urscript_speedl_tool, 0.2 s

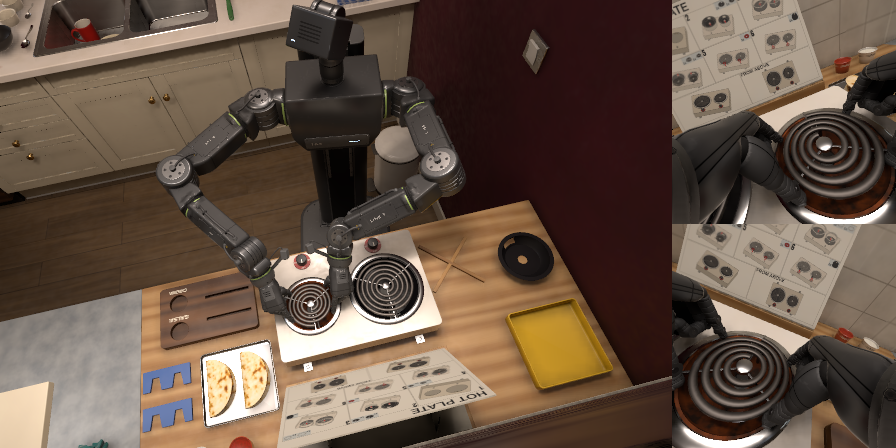R -184 1081 365, 36 93 5, 13 0 -99, 45, tips 7 0 105, 9 79 106, 5 37 57, -8 34 51, -18 33 46. L -82 1080 387, -35 93 -12, -32 0 95, 46, tips 7 2 105, 10 -79 106, 6 -36 58, -8 -33 53, -18 -33 48. Base. Camera 2030, -5 87 50, 100 6 0

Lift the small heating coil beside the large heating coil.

speedl(in_tool([-0.002, -0.016, 0.001, 0.00, 0.00, 0.00]), a=5) # right
rq_move(160) # right
set_thumb([0.007, 0.000, 0.000]) # right
set_index([0.000, 0.000, 0.000]) # right
set_middle([0.000, 0.000, -0.007]) # right
set_ring([0.001, -0.001, -0.009]) # right
set_little([-0.001, 0.001, -0.009]) # right
speedl(in_tool([-0.001, 0.017, -0.003, 0.00, 0.00, 0.00]), a=5) # left
rq_move(166) # left
set_thumb([0.006, -0.003, 0.000]) # left
set_index([0.000, 0.000, 0.000]) # left
set_middle([0.000, 0.000, -0.008]) # left
set_ring([0.000, 0.000, 0.000]) # left
set_little([0.000, 0.000, 0.000]) # left
set_base([0.000, 0.000, 0.00])
